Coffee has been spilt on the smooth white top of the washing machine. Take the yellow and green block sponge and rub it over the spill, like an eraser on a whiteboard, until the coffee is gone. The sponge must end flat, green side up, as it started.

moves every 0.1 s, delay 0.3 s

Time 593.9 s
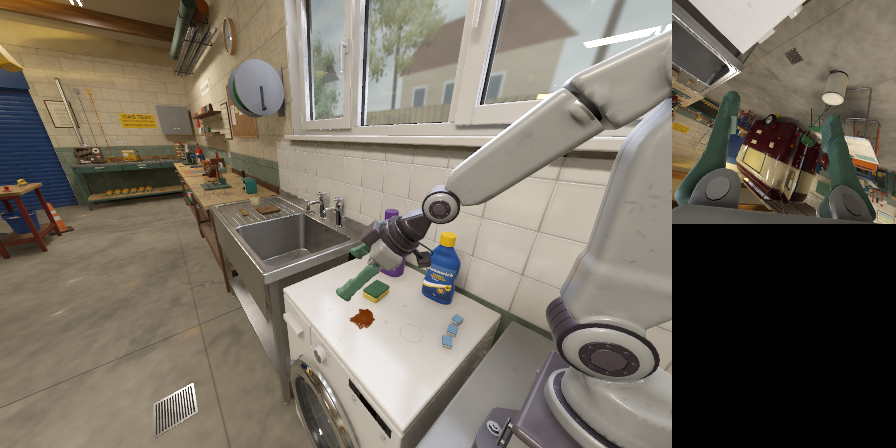C522 R503566350444575534472522406100

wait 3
R503506511500500496500
R507514523501501492500
R511521535501500488500
R514526544501499485497
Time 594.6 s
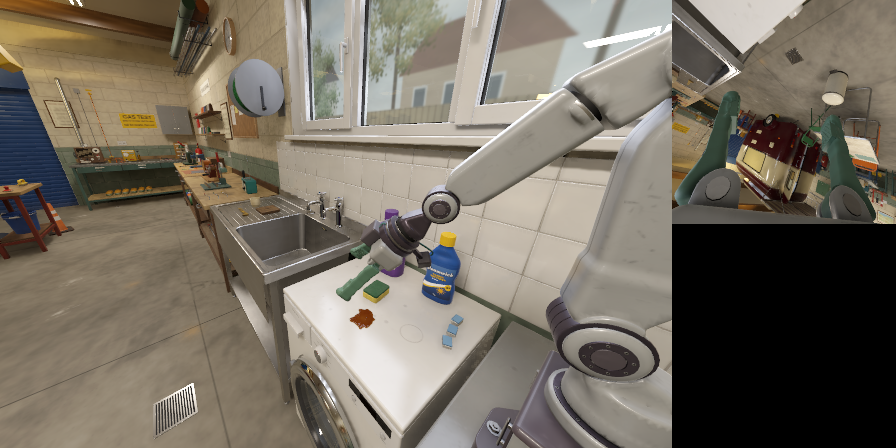C522 R503567350444576534472522406100

R516529549501498483500
R517530551501497483497
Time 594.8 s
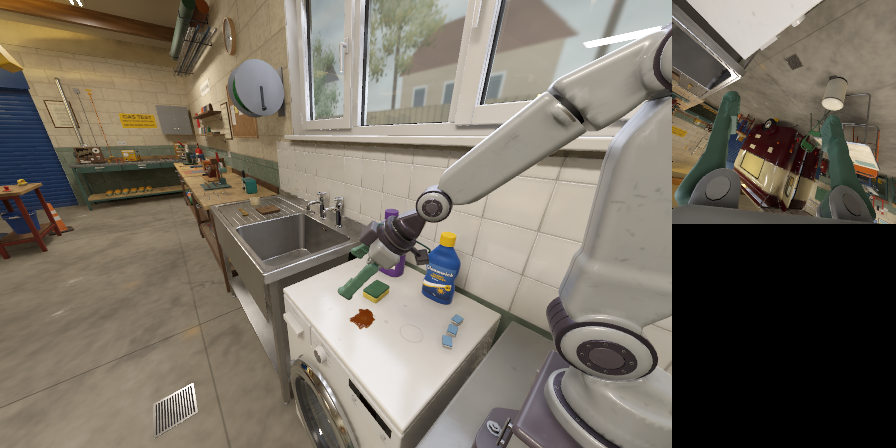C522 R505571356450579535474524407100

R517532552501495482500
R518533551501493482500
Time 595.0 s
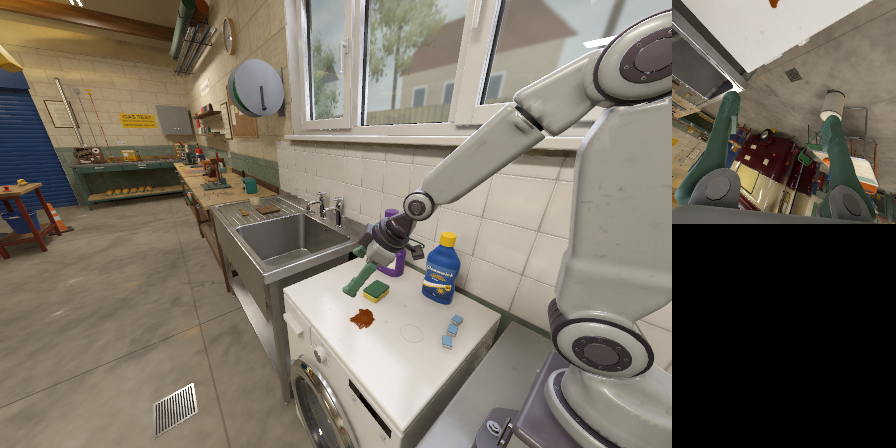C522 R508576366459585535478528407097

R518533550501491483500
R517533550501490483500
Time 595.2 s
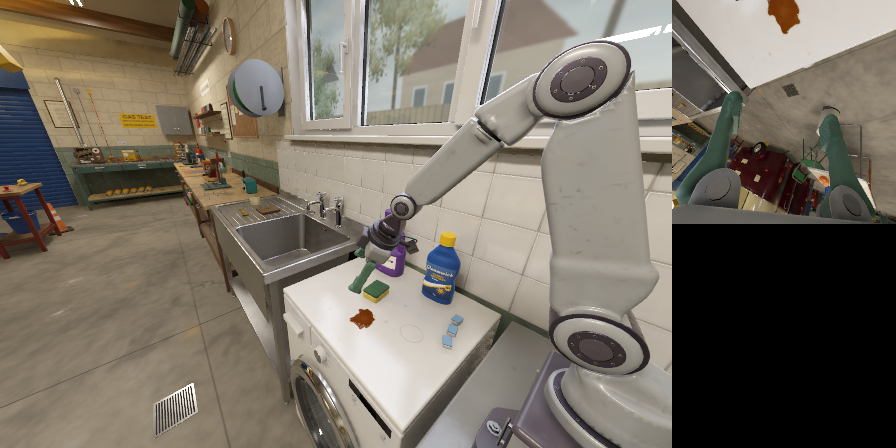C522 R511583377470589534484530406096

R517534549501487482500
R518535547500485481497
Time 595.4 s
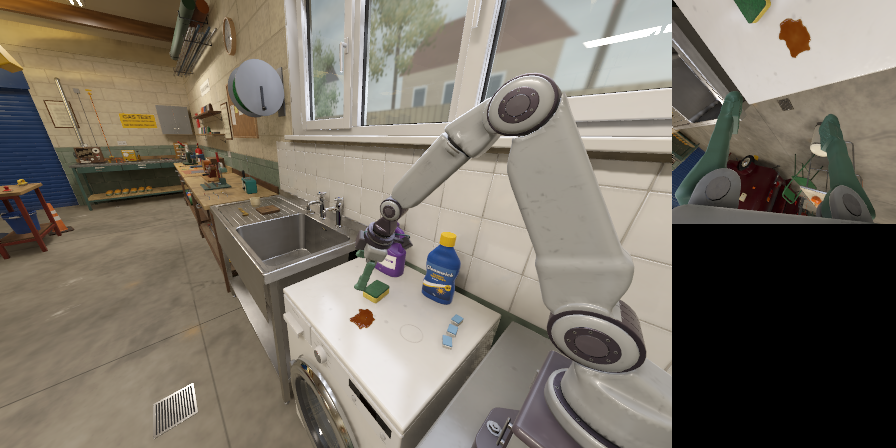C522 R515590388480592533494532405096

R519537546500483479500
R518537544500481478497
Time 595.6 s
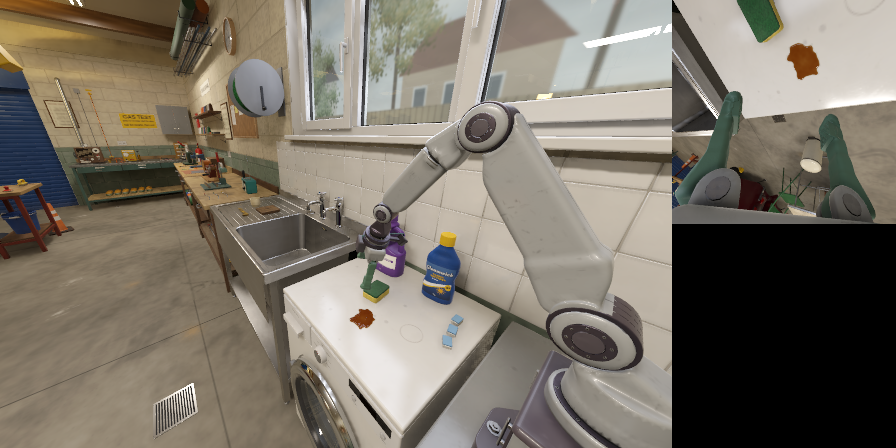C522 R518598399489594531506532406096

R517536538499480478500
R517535533498480478500
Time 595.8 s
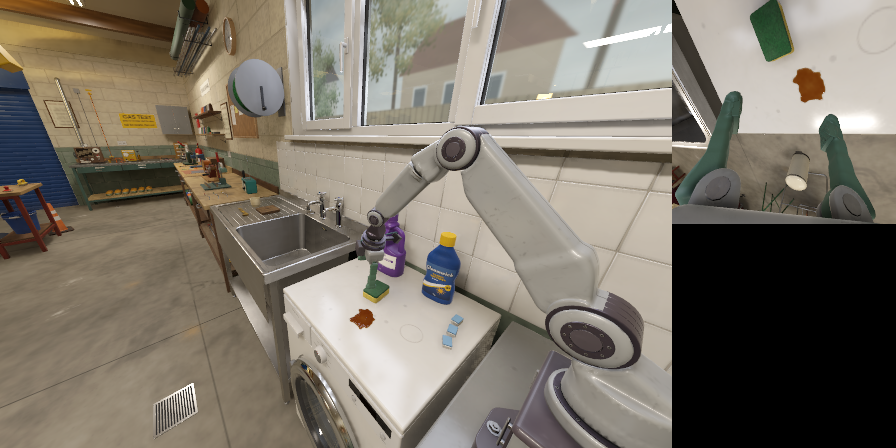C522 R522606409499595530522529407093

R514530525498481480500
R511525518498483483500
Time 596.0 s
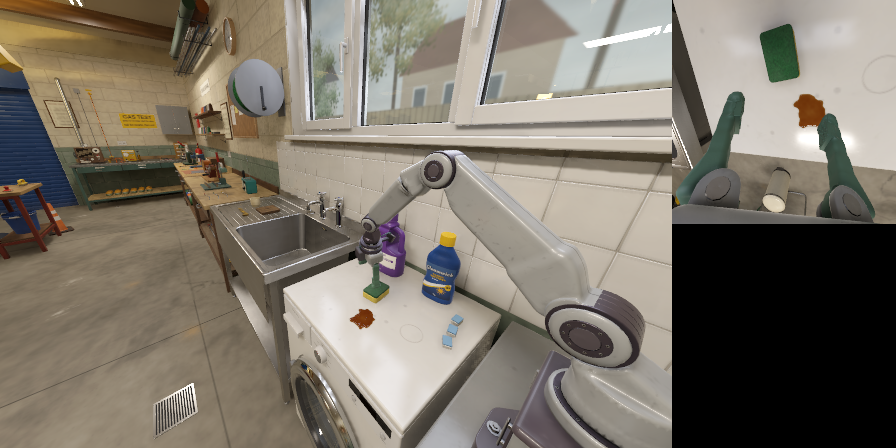C522 R526614418510595530540524411091

R508518512498487486500
R506512507499491490497
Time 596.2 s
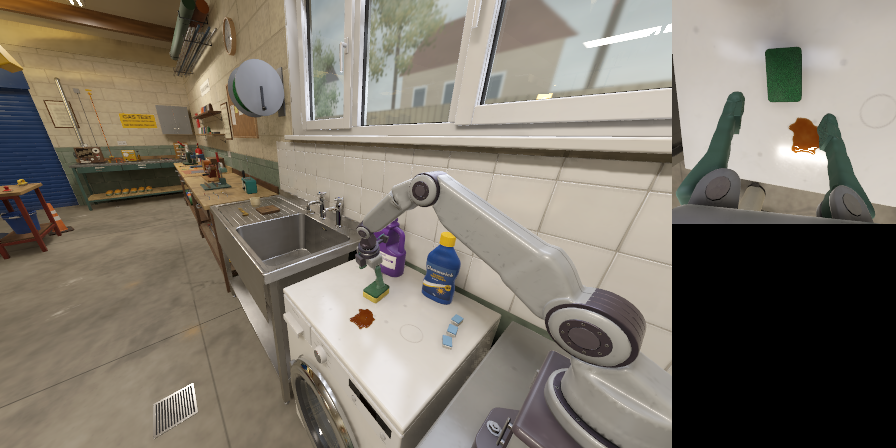C522 R529621424521593530555514418091

R503506503500495495500
R500502501500498498500
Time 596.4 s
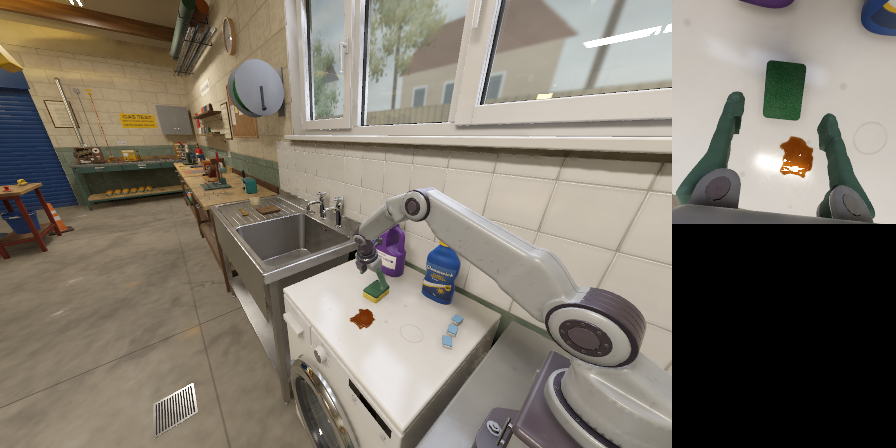C522 R531626428528591531566505425091

hold
hold
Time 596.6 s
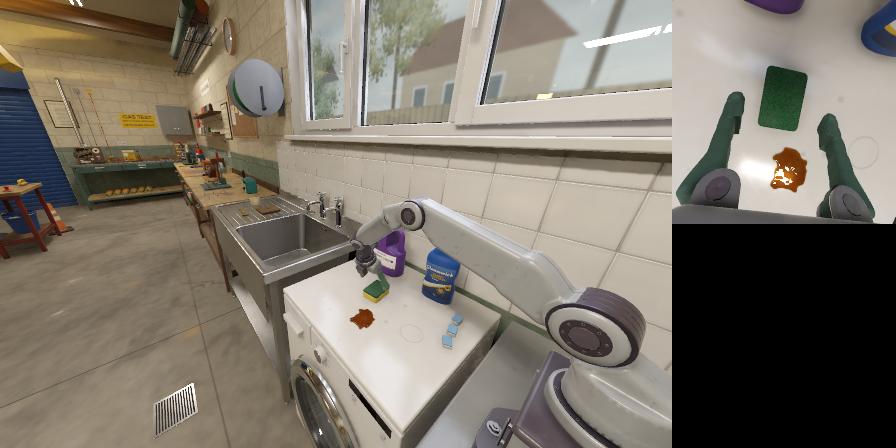C522 R533628429532589532570500428089

hold
hold
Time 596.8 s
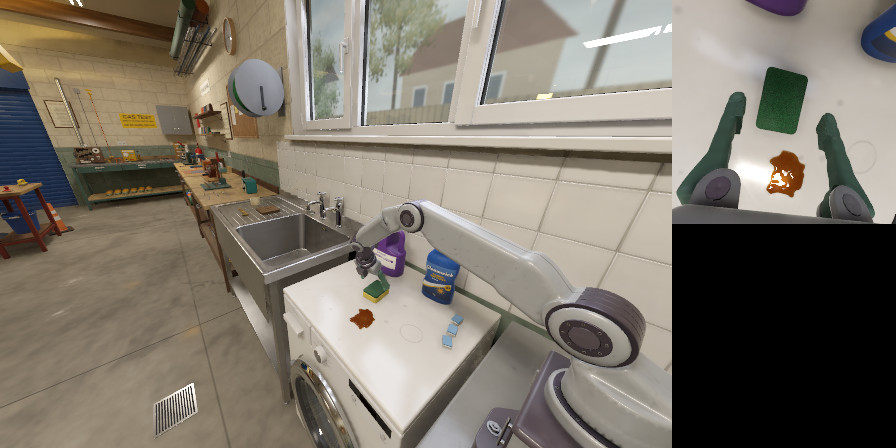C522 R532628429533589532571500429088

R502506501
R504512502
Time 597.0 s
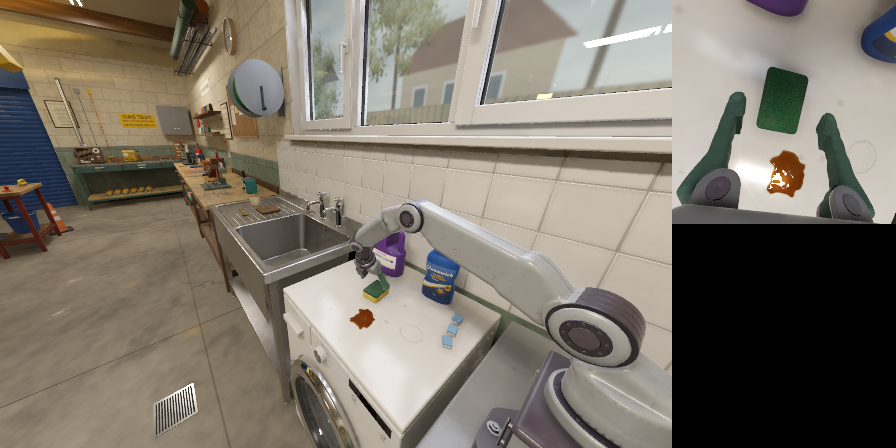C522 R532628429533589532570500429088

R506518504
R507521506500499500500
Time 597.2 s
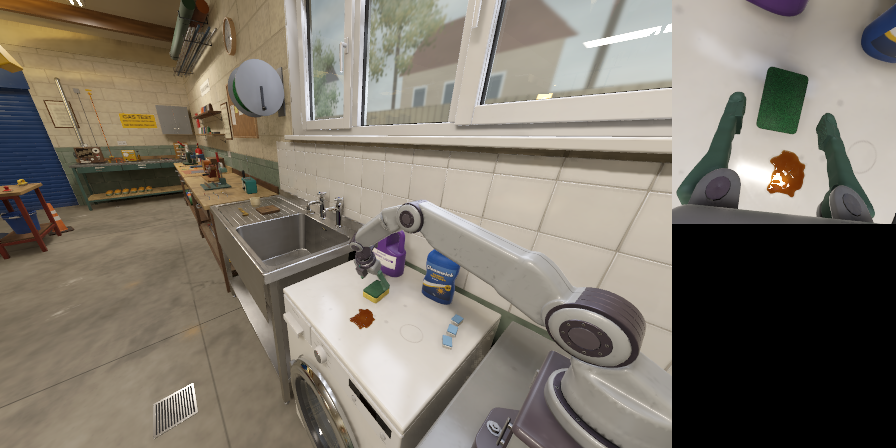C522 R532629429533589532570500429088

R508521506
R507518506
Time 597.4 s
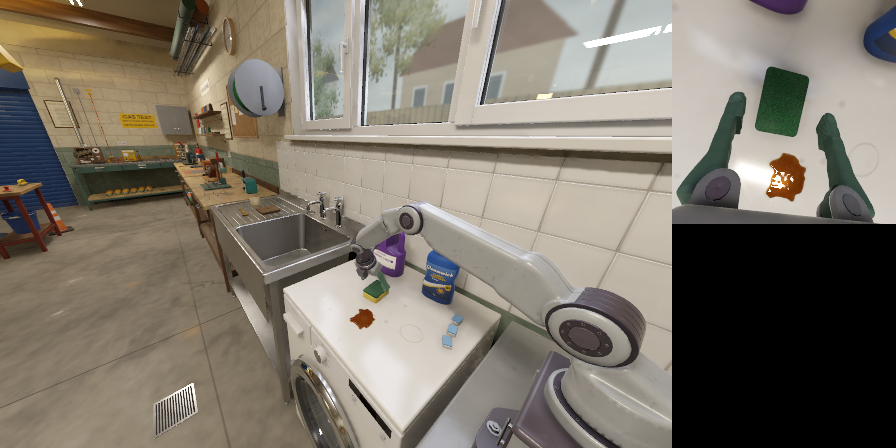C522 R533632430533589532570500429088

R505513504
R503509503
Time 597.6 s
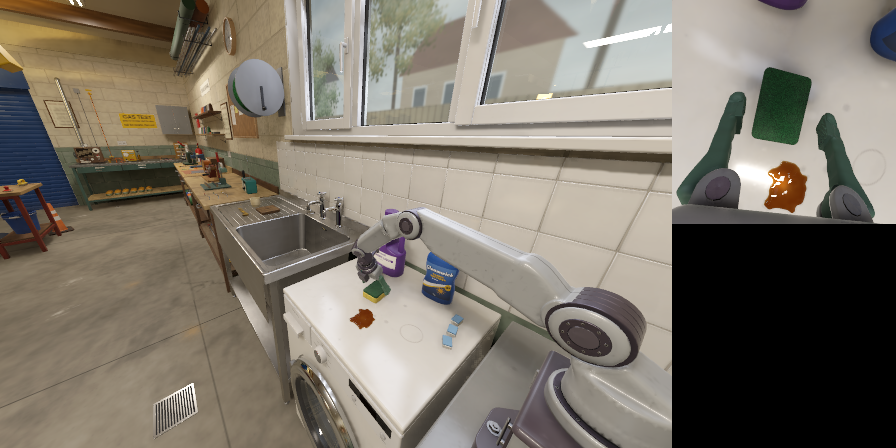C522 R535637431533589532571500430088

hold
R500501501
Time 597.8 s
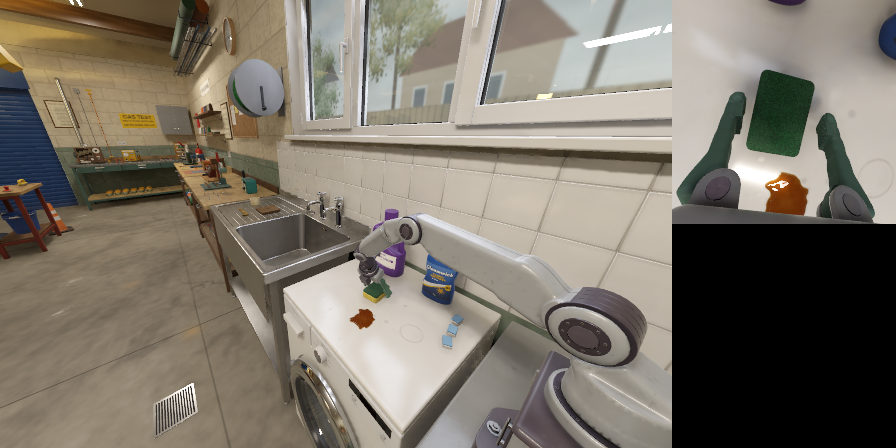C522 R536640432533589532571500430088

hold
R500501500500500500460
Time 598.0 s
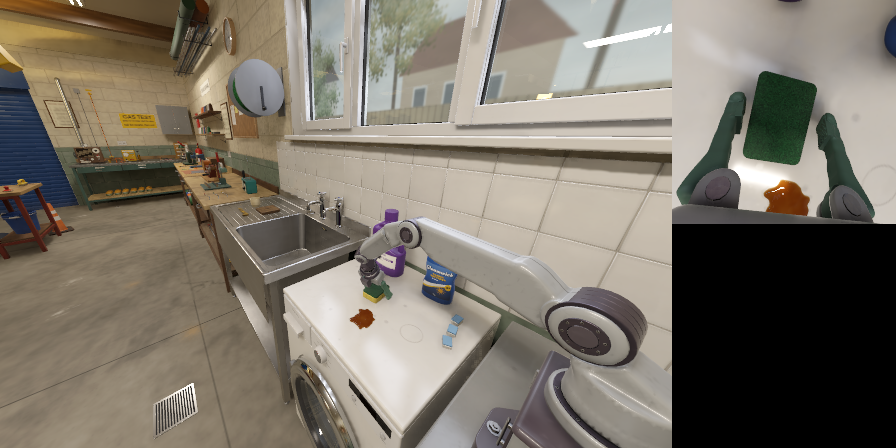C522 R537642433533589532571500430088

R500500500500500500460
R500500500500500500460
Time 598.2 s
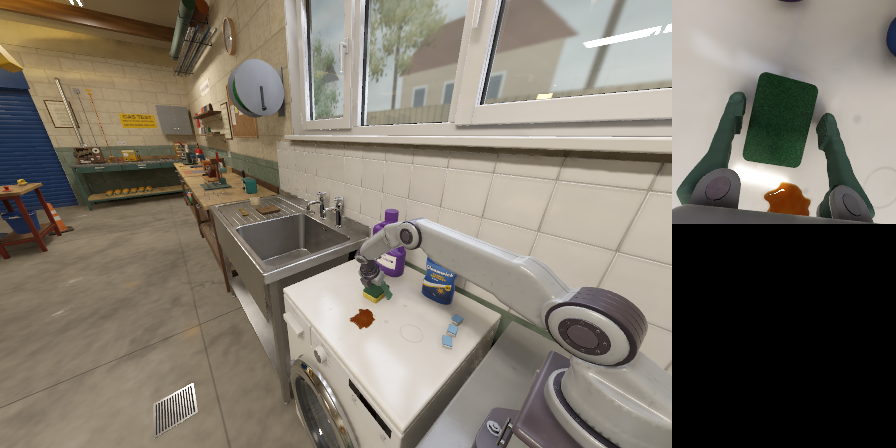C522 R537642433533589533571500430088

R500500500500500500468
hold
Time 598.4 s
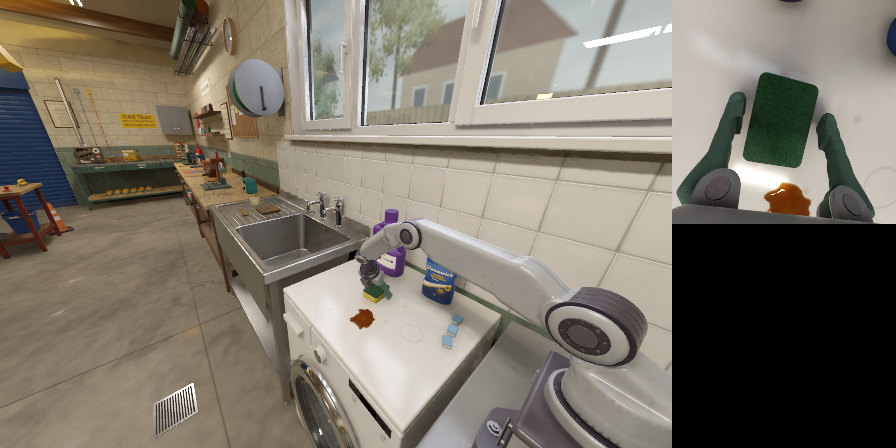C522 R537642433533589533571500430083

hold
hold
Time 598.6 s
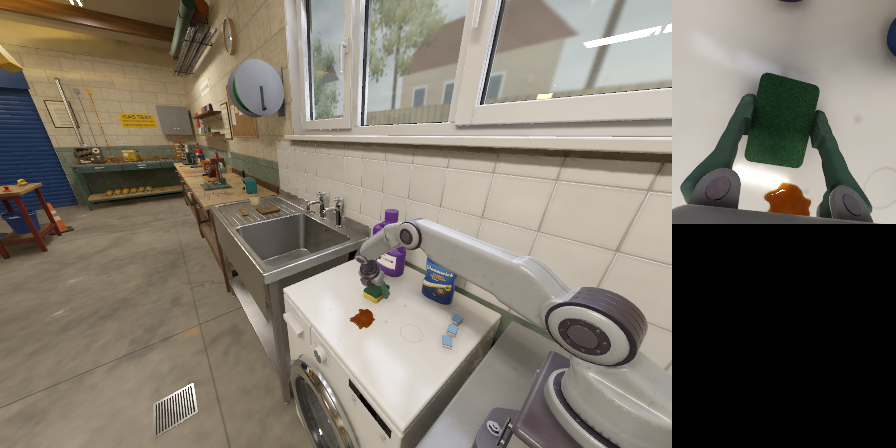C522 R537642433533589533571500430050

hold
R495493495
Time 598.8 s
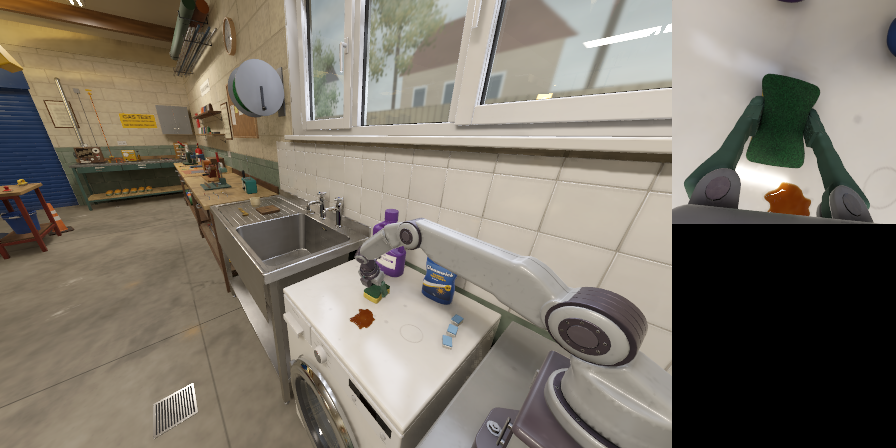C522 R537642433533589533571500430045

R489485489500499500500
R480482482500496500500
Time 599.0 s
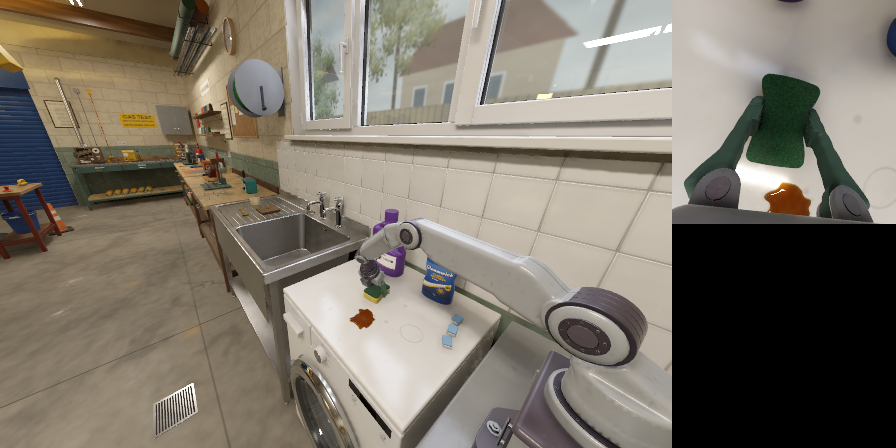C522 R537642433533589533571500430045

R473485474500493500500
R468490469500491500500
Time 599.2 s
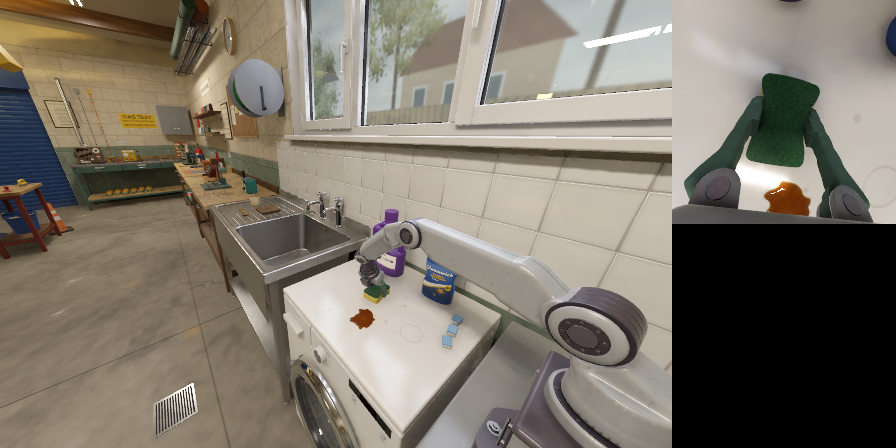C522 R536640431533589533571500430047

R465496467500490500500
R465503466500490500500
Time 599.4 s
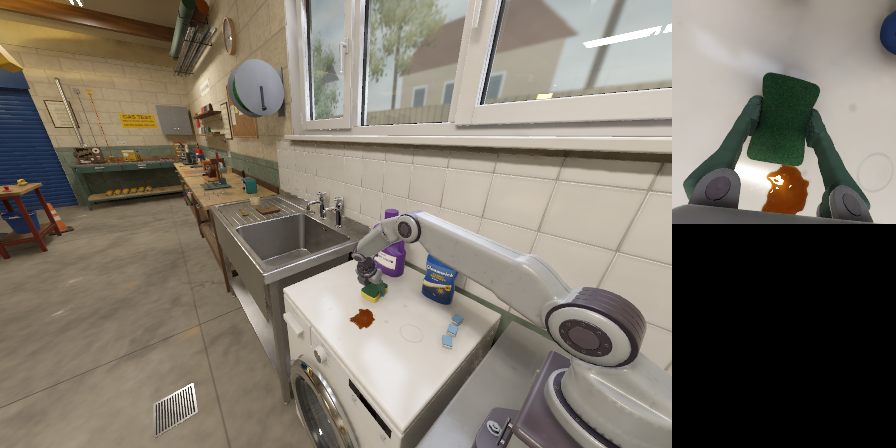C522 R531636427531589534574500433050

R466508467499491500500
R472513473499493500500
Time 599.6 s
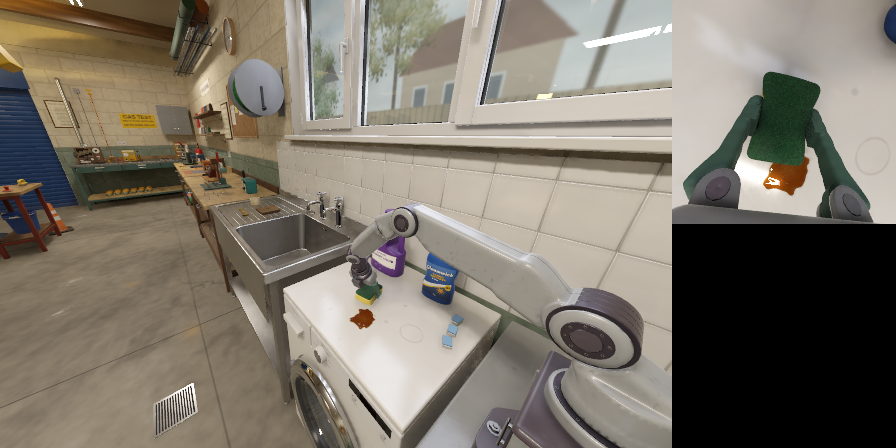C522 R524634420529589536579500438050

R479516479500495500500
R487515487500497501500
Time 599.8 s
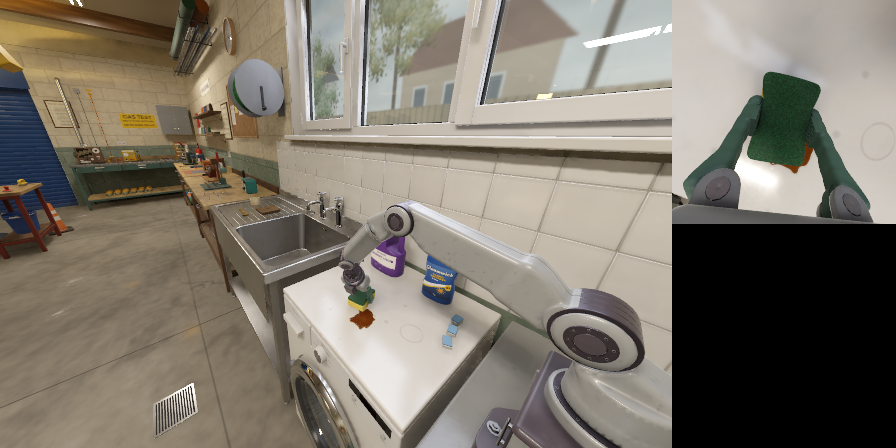C522 R516635412526589539583500444050

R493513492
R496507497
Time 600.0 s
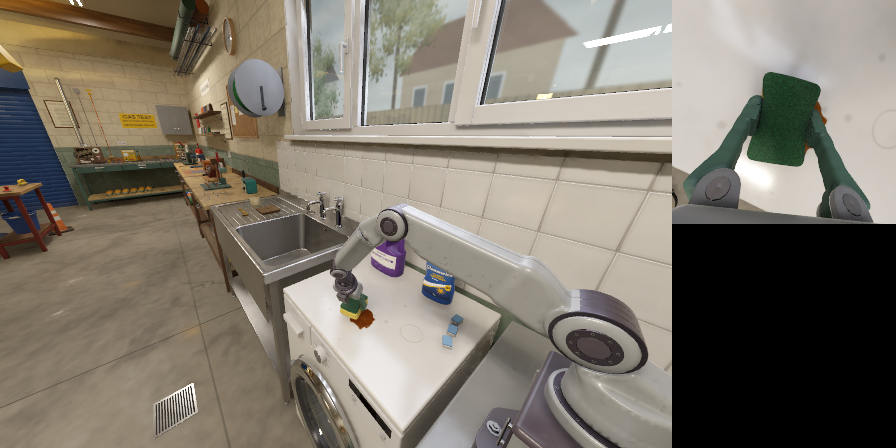C522 R510639407524589539586499448050

hold
R500502499
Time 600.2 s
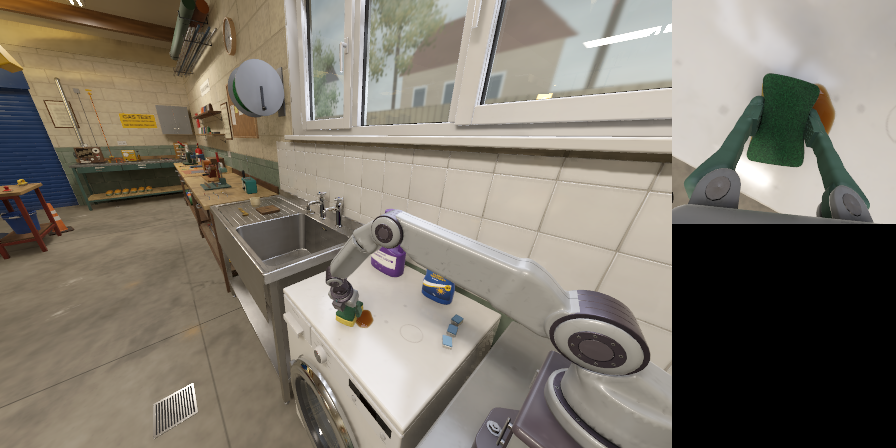C522 R508642404523589540586500450045

hold
hold
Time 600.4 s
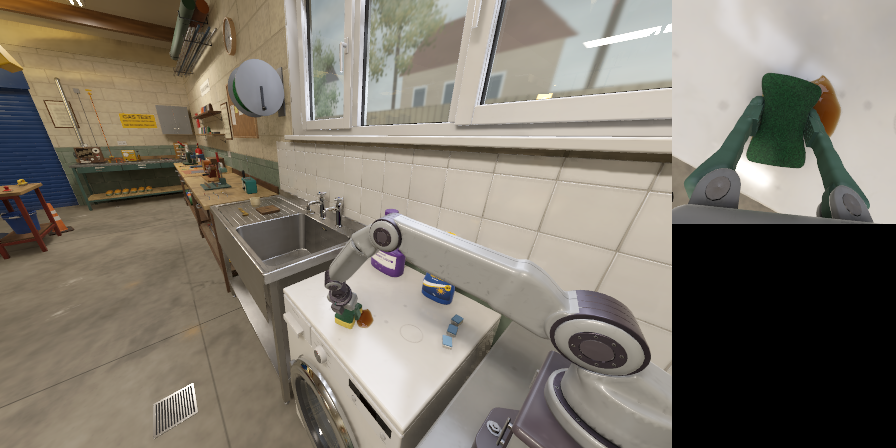C522 R507642404523589540586500450045

R506501497
R513501493
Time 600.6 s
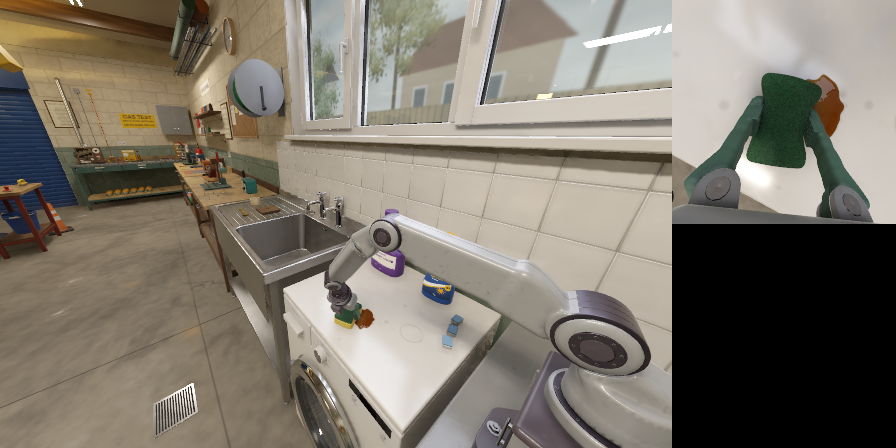C522 R507643404523589540586500450045

R523502487
R531501483
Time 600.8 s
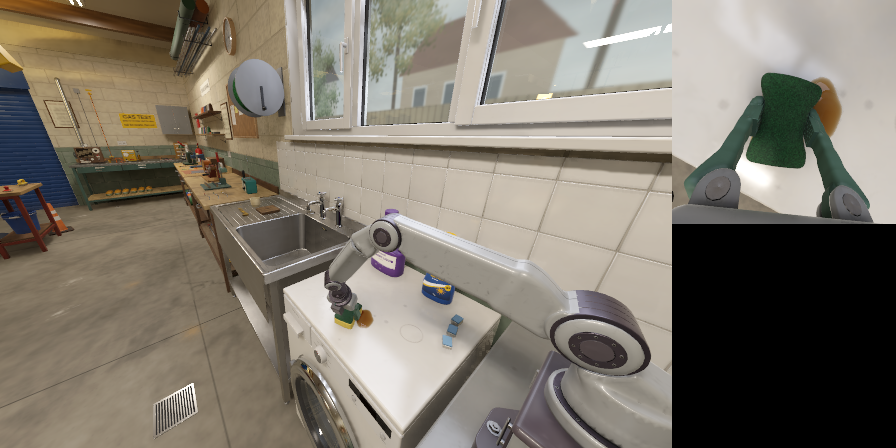C522 R507643404523589540586500450045

R536501483
R537501485
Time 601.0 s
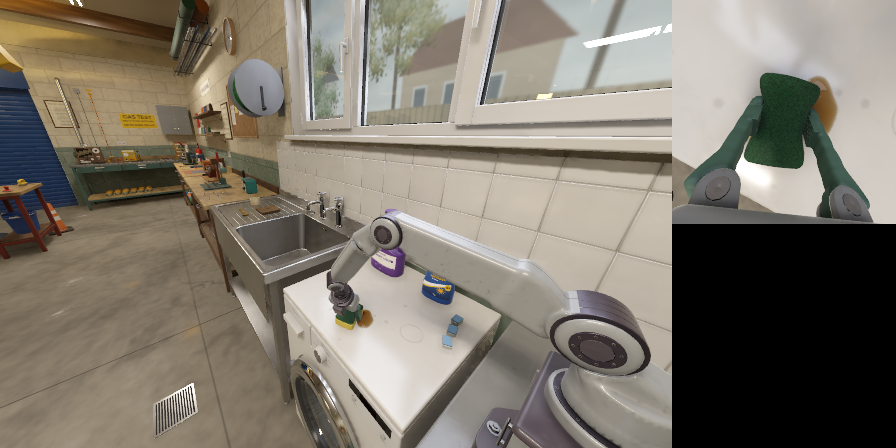C522 R511643402523589540587500450045

R533501492
R526501501
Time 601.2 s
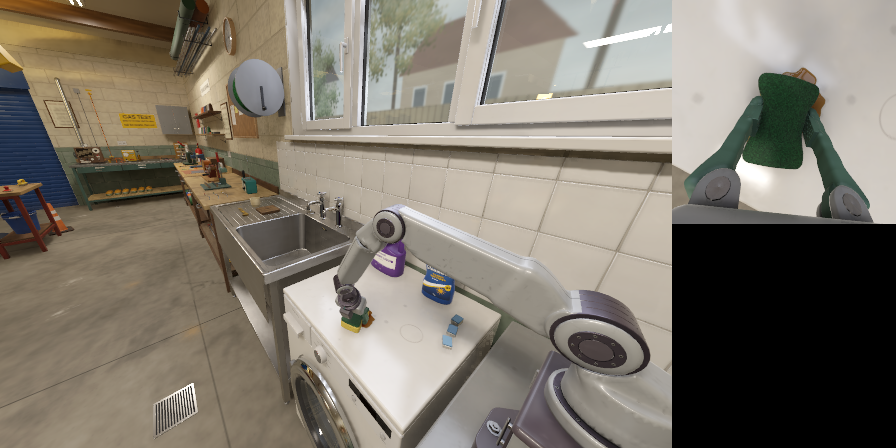C522 R518643398523589540587500450045

R513501509
R501501515
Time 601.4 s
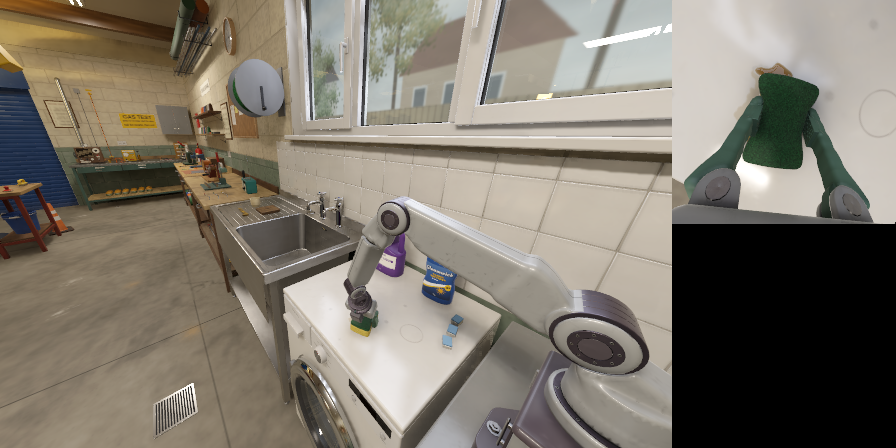C522 R525643395523589540587500450045

R488501521
R478501525
